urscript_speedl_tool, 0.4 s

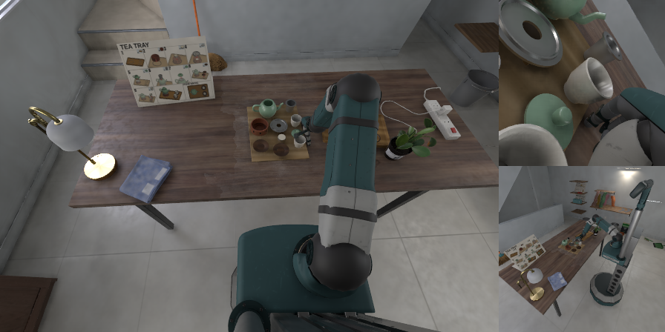R 284 836 669, 20 98 1, -8 0 100, 71, tips 15 -12 123, 16 104 124, 6 44 75. Base. Head 0 60. Camera 848, 0 87 50, 100 0 0

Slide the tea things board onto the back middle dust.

speedl(in_tool([0.079, 0.006, -0.016, -0.01, 0.08, -0.01]), a=5)
rq_move(66)
set_thumb([0.000, -0.003, 0.000])
set_index([-0.002, 0.001, -0.002])
set_middle([0.000, 0.000, 0.000])
set_base([0.000, 0.000, 0.000])
set_head([0.00, 0.00])
